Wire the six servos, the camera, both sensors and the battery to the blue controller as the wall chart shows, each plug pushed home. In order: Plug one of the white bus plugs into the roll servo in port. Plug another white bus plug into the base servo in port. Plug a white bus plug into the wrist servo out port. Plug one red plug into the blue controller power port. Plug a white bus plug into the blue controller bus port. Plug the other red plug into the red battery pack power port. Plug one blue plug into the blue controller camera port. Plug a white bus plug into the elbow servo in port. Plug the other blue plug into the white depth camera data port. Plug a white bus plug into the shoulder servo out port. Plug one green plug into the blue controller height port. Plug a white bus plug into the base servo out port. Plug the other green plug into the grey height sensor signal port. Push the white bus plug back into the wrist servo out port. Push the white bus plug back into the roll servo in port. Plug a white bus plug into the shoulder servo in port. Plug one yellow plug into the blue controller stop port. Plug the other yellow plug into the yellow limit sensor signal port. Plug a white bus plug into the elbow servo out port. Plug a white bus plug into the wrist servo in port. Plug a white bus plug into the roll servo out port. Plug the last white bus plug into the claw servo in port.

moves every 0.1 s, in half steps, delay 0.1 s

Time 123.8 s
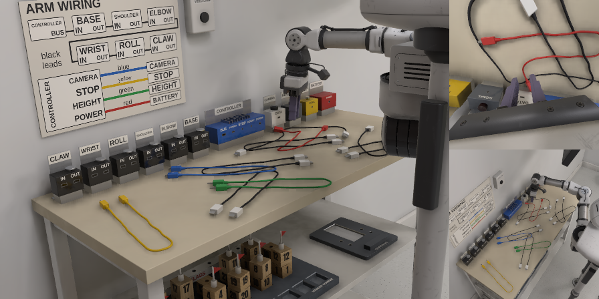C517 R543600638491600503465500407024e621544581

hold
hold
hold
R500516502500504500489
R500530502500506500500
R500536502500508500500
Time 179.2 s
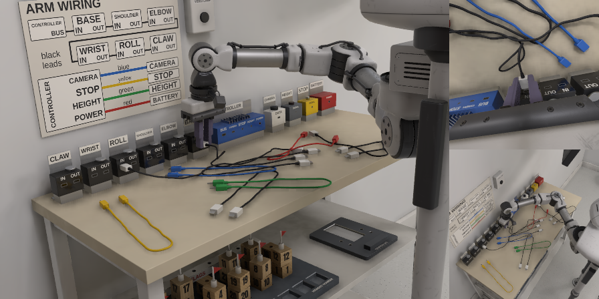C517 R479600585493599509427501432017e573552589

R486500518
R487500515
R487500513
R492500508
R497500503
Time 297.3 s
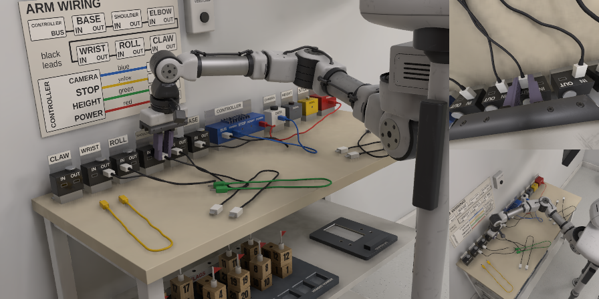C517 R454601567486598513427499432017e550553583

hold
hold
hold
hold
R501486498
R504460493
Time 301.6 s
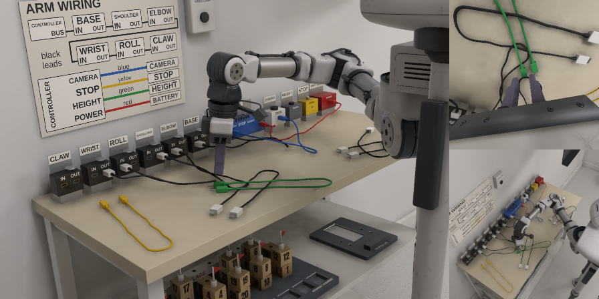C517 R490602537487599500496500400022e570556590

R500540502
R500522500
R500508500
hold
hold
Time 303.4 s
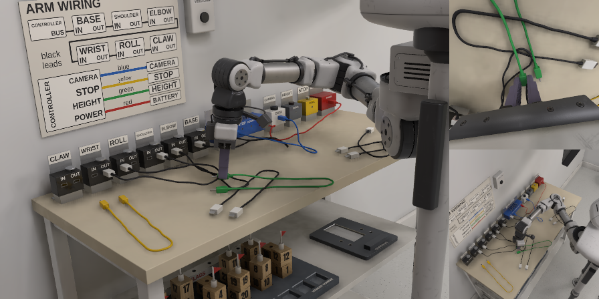C517 R493602539486599501494500400013e574559591

R547466559499520504500e581494501
R535482543500514502500
R519494520
hold
hold
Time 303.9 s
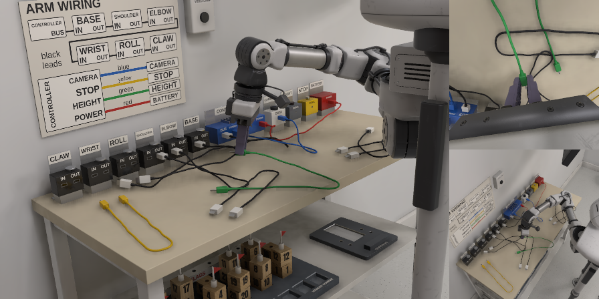C517 R503595551482598504478500402014e591557591

hold
hold
R500500500
hold
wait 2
R507502519
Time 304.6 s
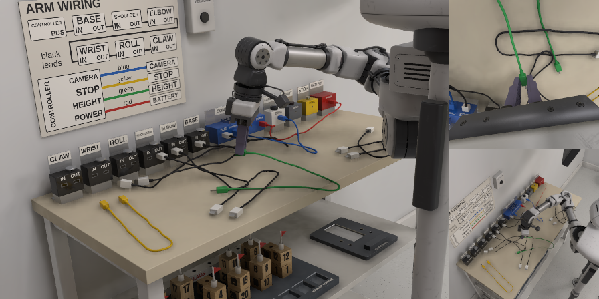C517 R503595551482598504478500402014e591556591

R513508538
R517520552
R518532557
R513546544
R508552523e520526499
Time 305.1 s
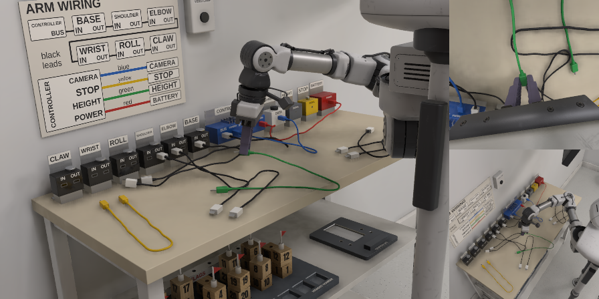C517 R506599562482598503478500402014e599562591

R504546507
R502532501
hold
R500504498
hold
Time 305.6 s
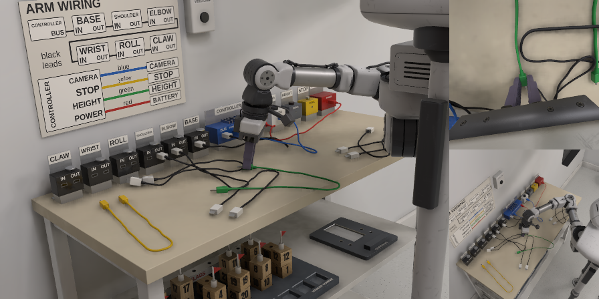C517 R506609565482598504478500402014e602567591

R500500500
R500500500500500500514
hold
hold
hold
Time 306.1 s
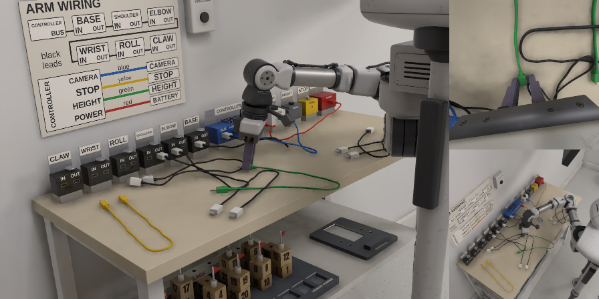C517 R506609565482598504478500402028e601567591

hold
hold
R504502501500504500500
R510504500500510502500
R510504500500512502500
R508504500500510502500
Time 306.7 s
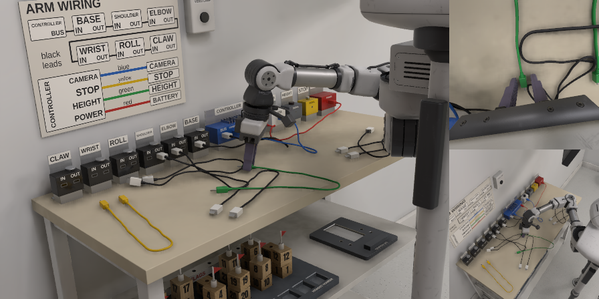C517 R507609565481598505475500403028e603568591

R506502499
hold
hold
hold
R500500502500500500472
hold
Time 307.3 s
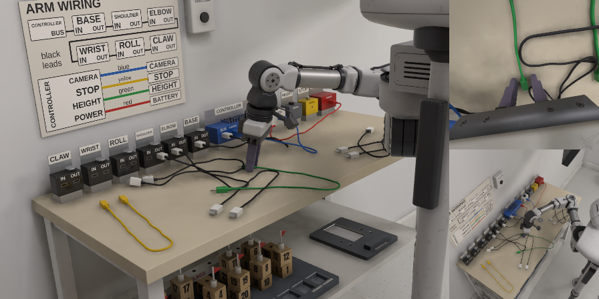C517 R509610564481598506471500404028e604568591

R500500500
hold
hold
hold
R507490502
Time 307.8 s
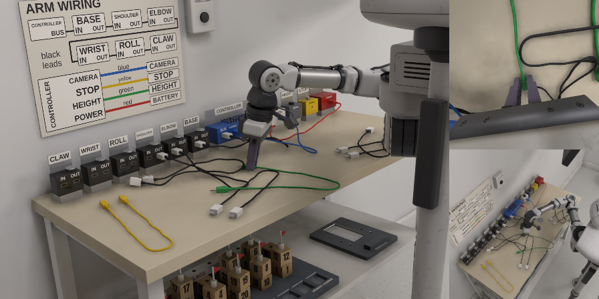C517 R509610565481598506471500404013e604568591

R518470508
R527448518500504500500e529470491
R527432535500512500500
R525432552500520500500
R523444569500524498500
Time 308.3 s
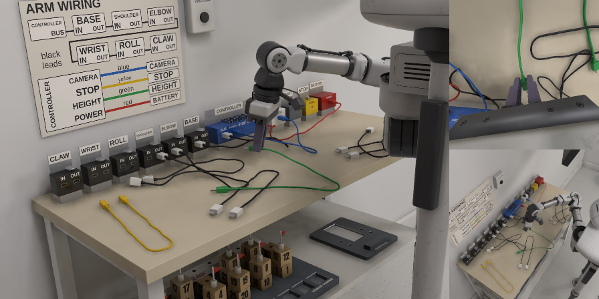C517 R514597570481598507465500406013e610563589

R522464581500528500500
R522484589500530500500
R521496594502530500500e523494492
R521500594502530500500e517494494
R521504594502528500500e511496495
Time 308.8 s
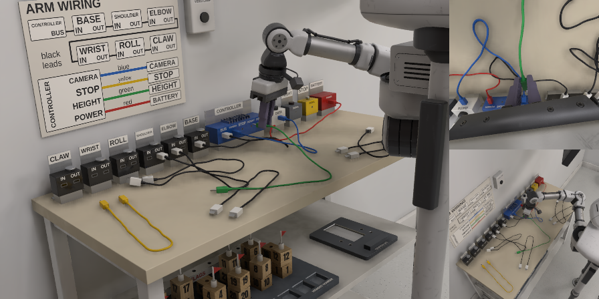C517 R520591594484598511441500419013e616559587

R519510594502526500500e506504499
R513524579502520500500e499512502
R501546553500512500500e499518502
R489548531500506500500e493518504
R483528523e483516508
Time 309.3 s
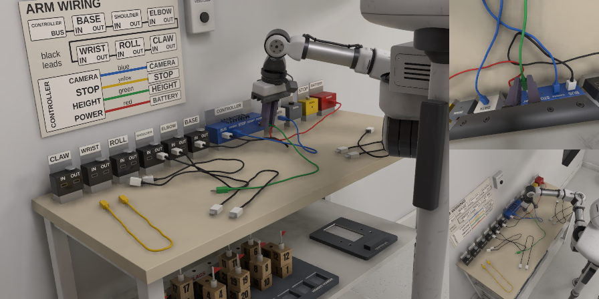C517 R522598614487598514427500431013e617561587

R485508516e487504505
R494504508502500501500e496498501
R499502502e500502500
hold
hold
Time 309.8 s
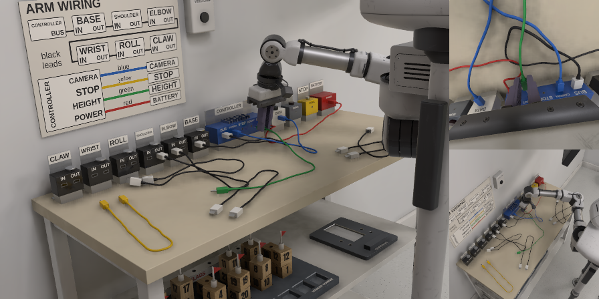C517 R520600617486598515427500432013e614563588

hold
R495498505
R489498513498498499500
R489500513
R492500508
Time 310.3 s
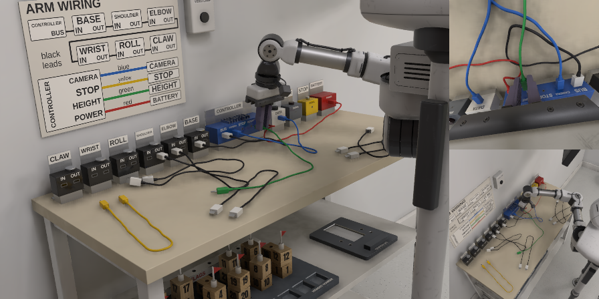C517 R518600618487598513428499431013e612563588

R490498511
R487500513
R484500518
R486498518
R487498515503500503500
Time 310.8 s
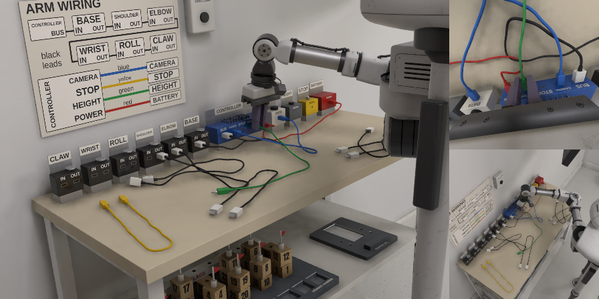C517 R516600621488598512428500431013e609563589

hold
R497498505
R500498500
R501498498
hold
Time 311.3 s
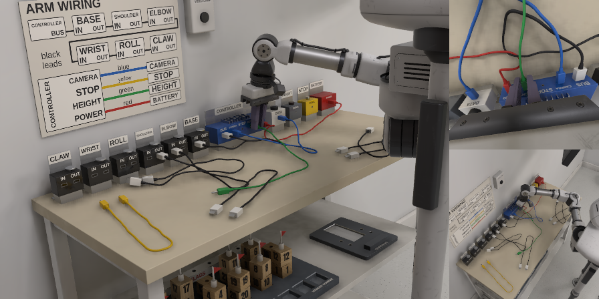C517 R516600621486598514428499431013e608563590

hold
R502498500500500500513
hold
hold
hold
hold
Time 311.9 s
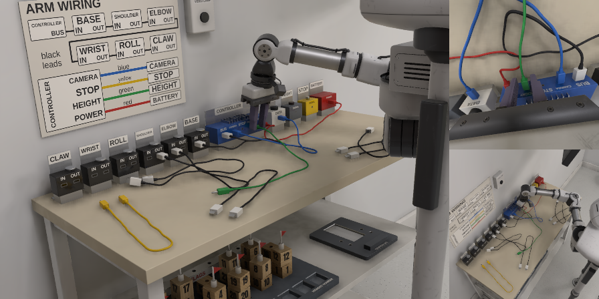C517 R516600621486598514428500431026e609563589

hold
R501486498
R504462493
R504446481500498500500e503468495
R499446463500492500500e501468496
R494460440500484500500e503478495
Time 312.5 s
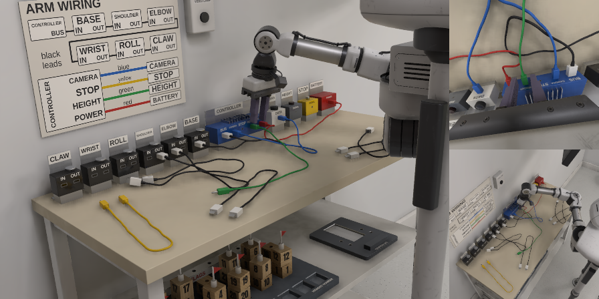C517 R516593619486598514428499431026e609560589

R489480418500476500500e505490497
R486496407498468499500
R483502403498462499500
R483508403500458500500
R483508403500454500500e493508504
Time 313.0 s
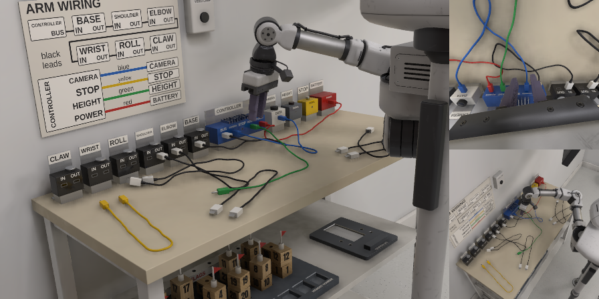C517 R514588598483598510447500415026e610558589

R485506405498452500500
R485506405498450500500
R483508405498448500500
R483508405500448500500
R483506405500448500500e459504508
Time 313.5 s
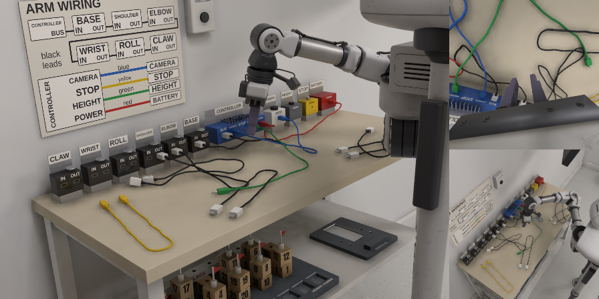C517 R510590571480598502491500400026e605561590

R483506405498446499500e450504508
R483506405498446499500e447508509
R483508405498448500500e439504504
R483506405500450500500
R485506405500450500500
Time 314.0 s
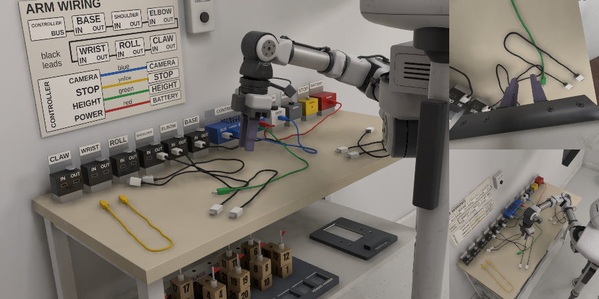C517 R506592545482598492540500408026e591563592

R485506405498452500500
R483506403498454500500
R483508403500456500500e412492486
R483508405500460500500e413490482
R485514411498466500500e416498477
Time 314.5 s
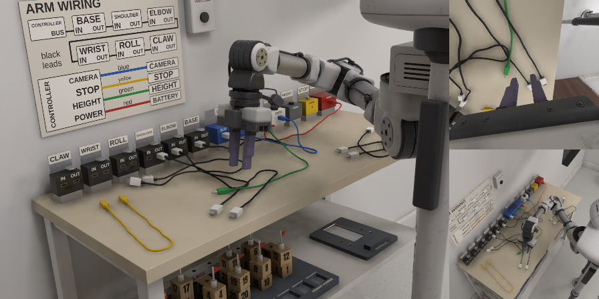C517 R501593518488598485576500435026e568562590

R487522419498472500500e424502475
R489528439500480500500
R494530466500490502500
R499526486499496502500
hold
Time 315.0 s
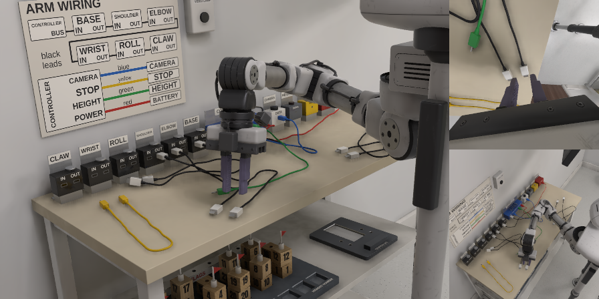C517 R499600500491598483589500454026e551563585

hold
hold
hold
hold
R500524500500500500503
R500544500
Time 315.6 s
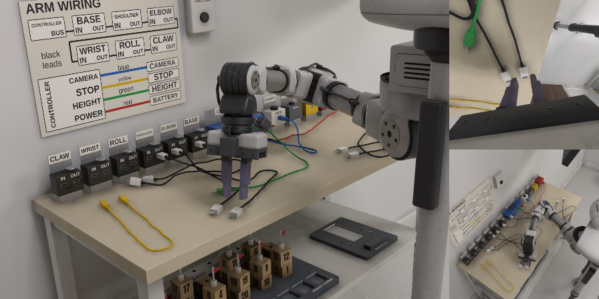C517 R499601499491598482589500455026e551564585

R502546500
R502534501
R500518502
R500506500
hold
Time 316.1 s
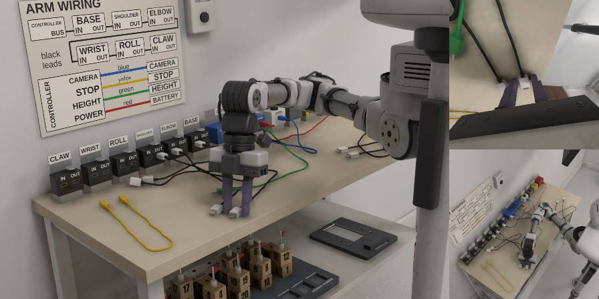C517 R499610500491598482589500455029e552570586

hold
hold
hold
R500504500500500500471
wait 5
R500490500500502500500e500486498
R500462500500504500500e497472497
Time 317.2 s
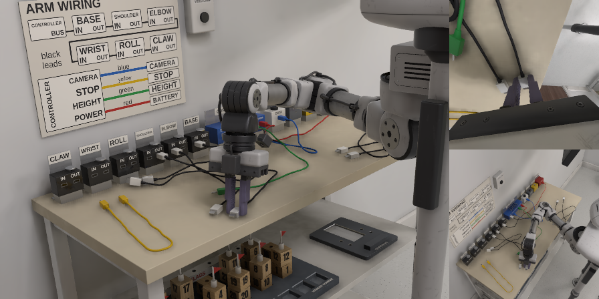C517 R499610500491598482589500455017e552570586

R502432501500512500500e499458496
R506412507500522500500e508444498
R515414527500532498500
R530432555500540498500
R541458575500544500500
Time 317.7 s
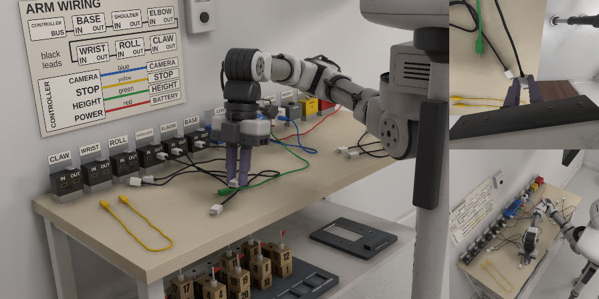C517 R501592502488598484581500441017e555558586

R545478584500548500500
R546488588500550500500e615498517
R548492589501552498500
R548492589501556498500
R544492590500558500500
